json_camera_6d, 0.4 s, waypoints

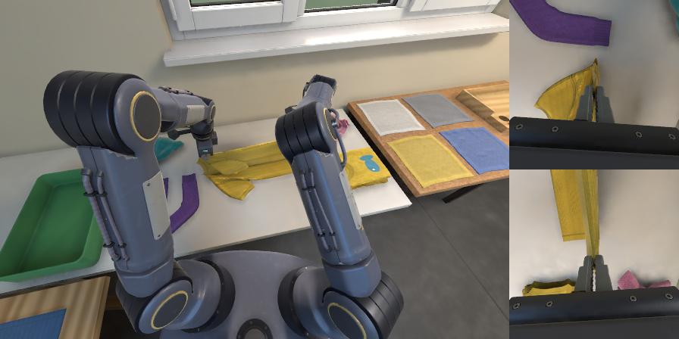R 198 -135 782, -2 49 87, -26 -84 47, 3. L -184 -50 724, -15 52 84, -27 -84 47, 4. Base. Head 3 55. Camera 727, 0 -57 -82
{"right": {"position": [0.198, -0.135, 0.782], "rotation": [-0.964, 0.221, -0.144, -0.264, -0.843, 0.468], "gripper": 0.003}, "left": {"position": [-0.184, -0.050, 0.724], "rotation": [-0.952, 0.158, -0.263, -0.270, -0.839, 0.473], "gripper": 0.004}, "base": [0.000, 0.000, 0.000], "head": [0.051, 0.960]}

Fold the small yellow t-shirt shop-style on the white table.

{"right": {"position": [0.193, -0.163, 0.778], "rotation": [-0.955, 0.241, -0.172, -0.296, -0.791, 0.535], "gripper": 0.000}, "left": {"position": [-0.184, -0.067, 0.710], "rotation": [-0.945, 0.172, -0.280, -0.302, -0.789, 0.535], "gripper": 0.006}, "base": [0.000, 0.000, 0.000], "head": [0.052, 0.961]}
